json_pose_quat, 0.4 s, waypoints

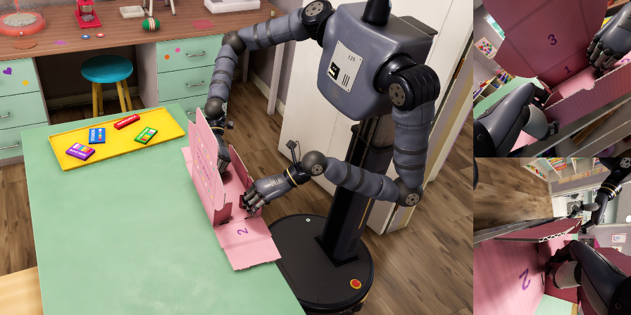R 515 -59 870, 60 21 -77, -33 94 0, 0, tips 22 47 120, 20 60 125, 4 52 122, -12 54 122, -28 56 109. L 442 132 896, 22 -15 -96, -97 7 -24, 32, tips 10 -25 123, 20 -69 124, 4 -74 124, -12 -74 122, -28 -76 109. Base. Camera 941 918 1853, -36 -67 -64, -91 42 7
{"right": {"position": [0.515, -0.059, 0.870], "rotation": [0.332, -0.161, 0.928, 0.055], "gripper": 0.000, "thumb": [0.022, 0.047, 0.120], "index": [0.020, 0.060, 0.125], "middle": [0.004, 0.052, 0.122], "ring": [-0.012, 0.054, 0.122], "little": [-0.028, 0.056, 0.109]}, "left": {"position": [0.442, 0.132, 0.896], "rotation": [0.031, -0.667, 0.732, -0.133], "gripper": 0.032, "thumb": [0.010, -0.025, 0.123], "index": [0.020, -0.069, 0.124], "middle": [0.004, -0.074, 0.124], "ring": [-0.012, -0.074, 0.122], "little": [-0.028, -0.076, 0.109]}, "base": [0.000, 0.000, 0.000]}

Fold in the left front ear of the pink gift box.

{"right": {"position": [0.510, -0.056, 0.854], "rotation": [0.319, -0.170, 0.931, 0.057], "thumb": [0.021, 0.076, 0.102], "index": [0.019, 0.036, 0.114], "middle": [0.004, 0.049, 0.120]}, "left": {"position": [0.440, 0.118, 0.902], "rotation": [0.020, -0.669, 0.732, -0.125], "gripper": 0.004, "thumb": [0.016, -0.044, 0.119], "index": [0.020, -0.059, 0.122], "middle": [0.004, -0.065, 0.123], "ring": [-0.012, -0.066, 0.122], "little": [-0.028, -0.068, 0.109]}}
